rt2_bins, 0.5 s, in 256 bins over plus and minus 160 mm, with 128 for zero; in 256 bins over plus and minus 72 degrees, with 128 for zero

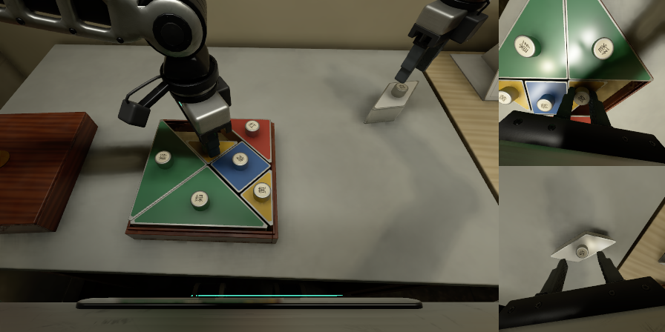R 516 -327 968, 0 0 -100, 56 -83 0, 56. L 360 71 932, 1 -1 -100, 86 52 0, 27. Base. Head 0 58. Camera 109 0 1258, 53 0 -85, 0 -100 0

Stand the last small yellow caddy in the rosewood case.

0 128 127 105 128 127 129 126 128 128 128 128 128 128 154 128 128 128 128 128
